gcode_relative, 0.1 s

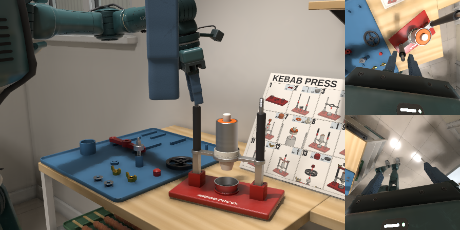R 378 -325 383, 0 0 -100, 0 -100 0, 110. L 459 259 244, 18 3 -98, 15 -99 0, 30. Base. Camera 376 -652 425, 3 97 -24, 100 -3 -2

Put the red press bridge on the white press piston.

T2 G91 G1 X-1.7 Y1.8 Z15.3 A0.0 B0.0 C-0.2 S29.6
